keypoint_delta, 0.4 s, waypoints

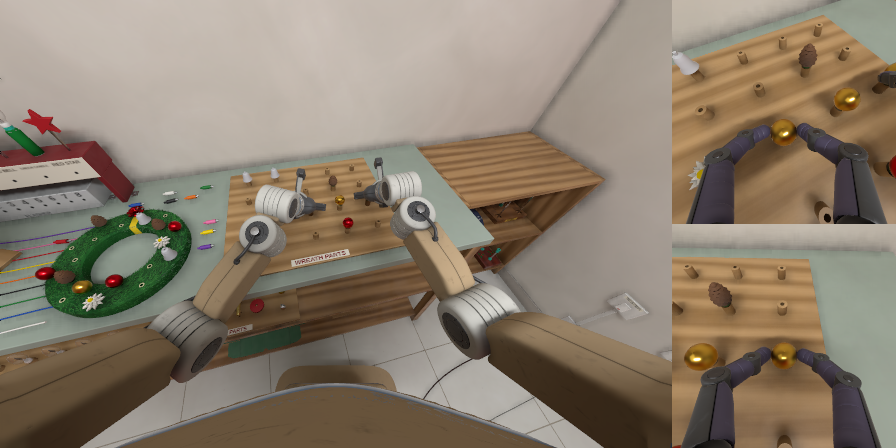R 105 485 524, -13 71 69, 98 0 19, 29, tips 0 -23 146, 0 23 147. L -81 486 479, 15 71 69, 98 0 -21, 30, tips 0 23 146, 0 -24 146. Base. Head 0 50. Camera 542, 0 77 64, 100 0 0

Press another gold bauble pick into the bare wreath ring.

R500500500520500504480500496t500535481i500453470 L500500500481500504519500496t500481493i500528488 B500500500
